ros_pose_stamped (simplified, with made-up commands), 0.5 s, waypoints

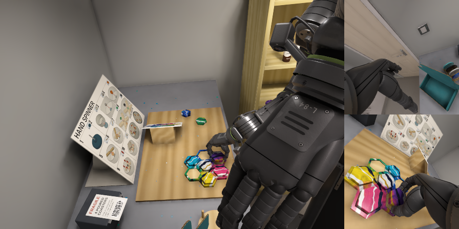R 262 -367 46, 1 -1 -100, 42 -91 1, 42, tips 13 12 104, 20 66 106, 5 66 105, -8 36 47, -18 35 43. L 567 5 519, 0 0 -100, -100 0 0, 81, tips 13 10 103, 18 -89 104, 3 -90 105, -11 -90 102, -24 -88 86. Base. Camera 708 84 749, -40 -68 -61, -82 57 -10
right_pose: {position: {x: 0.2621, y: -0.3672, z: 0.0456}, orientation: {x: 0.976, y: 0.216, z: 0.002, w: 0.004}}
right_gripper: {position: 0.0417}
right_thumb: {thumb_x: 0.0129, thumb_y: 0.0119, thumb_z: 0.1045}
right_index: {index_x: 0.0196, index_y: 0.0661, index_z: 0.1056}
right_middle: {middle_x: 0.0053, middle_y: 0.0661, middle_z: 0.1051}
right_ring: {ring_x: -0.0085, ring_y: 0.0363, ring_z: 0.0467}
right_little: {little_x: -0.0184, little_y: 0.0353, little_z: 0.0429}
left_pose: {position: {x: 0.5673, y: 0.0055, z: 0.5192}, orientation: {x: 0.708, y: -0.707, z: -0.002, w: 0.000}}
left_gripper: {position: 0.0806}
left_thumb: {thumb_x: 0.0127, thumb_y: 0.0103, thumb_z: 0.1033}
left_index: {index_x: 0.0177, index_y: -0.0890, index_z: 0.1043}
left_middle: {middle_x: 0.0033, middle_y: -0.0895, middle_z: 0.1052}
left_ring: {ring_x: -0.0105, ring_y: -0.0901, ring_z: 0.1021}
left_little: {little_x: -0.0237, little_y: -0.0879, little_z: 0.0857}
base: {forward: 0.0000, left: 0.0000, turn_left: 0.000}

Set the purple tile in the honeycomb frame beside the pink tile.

right_pose: {position: {x: 0.2622, y: -0.3668, z: 0.0433}, orientation: {x: 0.976, y: 0.216, z: 0.002, w: 0.003}}
right_gripper: {position: 0.0270}
right_thumb: {thumb_x: 0.0132, thumb_y: 0.0236, thumb_z: 0.1027}
right_index: {index_x: 0.0189, index_y: 0.0585, index_z: 0.1043}
right_middle: {middle_x: 0.0049, middle_y: 0.0610, middle_z: 0.1039}
right_ring: {ring_x: -0.0089, ring_y: 0.0358, ring_z: 0.0471}
right_little: {little_x: -0.0179, little_y: 0.0344, little_z: 0.0435}
left_pose: {position: {x: 0.5671, y: 0.0058, z: 0.5194}, orientation: {x: 0.708, y: -0.706, z: -0.001, w: 0.001}}
base: {forward: 0.0001, left: 0.0001, turn_left: 0.000}
